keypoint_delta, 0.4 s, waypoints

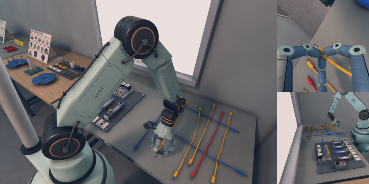R 84 639 371, -28 85 -45, 45 53 72, 10, tips 0 -13 129, 12 4 132, -13 5 132. Base. Camera 693, 0 60 80, 100 1 0

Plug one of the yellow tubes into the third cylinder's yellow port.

R511425561478505528475494508t500500500i489497492m511497493 B500500500
